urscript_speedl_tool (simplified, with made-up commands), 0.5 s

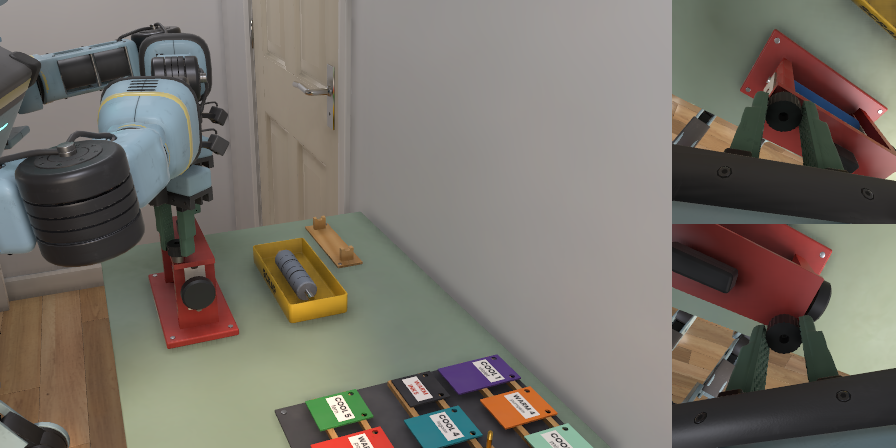R -231 428 883, 0 100 0, 86 0 -51, 28. L -248 430 1041, 0 100 0, 66 0 -75, 29. Base. Camera 1381, 0 41 91, 100 0 0

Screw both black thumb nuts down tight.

right: speedl(in_tool([0.000, 0.000, 0.000, 0.00, 0.00, 1.61]), a=5)
right: rq_move(212)
left: speedl(in_tool([0.000, -0.001, 0.000, 0.00, 0.01, 1.62]), a=5)
left: rq_move(211)
set_base([0.000, 0.000, 0.000])
